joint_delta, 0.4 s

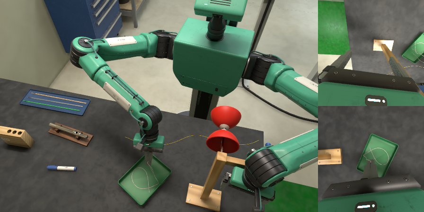R joints 114 31 -112 109 85 -64 65, 610 -85 155, 38 10 -92, 24 -97 -1, 0. L joints 114 41 -100 84 -73 98 -136, 644 257 272, 0 0 -100, 0 -100 0, 110. Torso joints 590. Camera 948 115 1015, -56 -25 -79, -38 92 -2

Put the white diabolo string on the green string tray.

R449518459492444545495501 L500500500500500500500500
